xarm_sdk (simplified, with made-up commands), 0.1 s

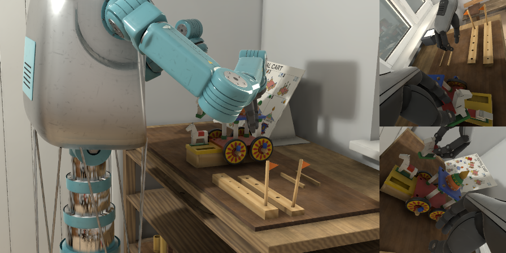R 431 -154 924, 13 -2 -99, 46 89 4, 23, tips 15 28 124, 21 66 125, 4 66 125. L 381 64 966, -19 2 -98, -68 72 15, 11, tips 15 -33 125, 22 -59 126, 4 -60 126. Base. Camera -366 -1599 1307, 38 90 -23, 92 -38 2
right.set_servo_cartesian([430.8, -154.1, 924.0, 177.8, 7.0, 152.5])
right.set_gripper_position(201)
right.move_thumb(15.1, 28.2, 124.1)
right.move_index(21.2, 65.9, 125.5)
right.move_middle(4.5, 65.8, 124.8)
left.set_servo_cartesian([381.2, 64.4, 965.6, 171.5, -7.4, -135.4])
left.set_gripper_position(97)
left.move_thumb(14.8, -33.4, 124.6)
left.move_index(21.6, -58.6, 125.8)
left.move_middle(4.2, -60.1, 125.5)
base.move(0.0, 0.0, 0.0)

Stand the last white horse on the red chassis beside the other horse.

right.set_servo_cartesian([430.9, -154.3, 924.3, 177.8, 6.9, 152.5])
right.move_thumb(15.2, 27.9, 124.1)
right.move_middle(4.5, 65.9, 124.8)
left.set_servo_cartesian([371.5, 38.6, 963.7, 170.5, -8.6, -144.7])
left.set_gripper_position(0)
left.move_thumb(17.0, -50.9, 118.8)
left.move_index(20.1, -47.0, 121.7)
left.move_middle(3.9, -54.9, 123.3)
base.move(-0.2, -0.2, 0.0)
